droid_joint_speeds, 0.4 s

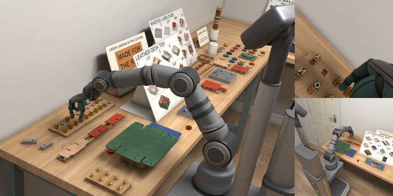R joints -1 33 6 79 -15 32 18, 636 47 53, 0 0 -100, 100 -5 0, 14, tips 13 21 104, 13 58 106, 6 36 62. Torso joints 403. Base. Camera -196 1185 887, 38 -80 -46, -87 -48 12

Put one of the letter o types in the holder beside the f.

[0.00, 0.00, 0.00, 0.00, 0.00, -0.01, 0.00, 0.83, 0.000, 0.000, 0.000, 0.000, 0.000, 0.000, 0.000, 0.000, 0.000, 0.000, 0.000, 0.000, 0.000]
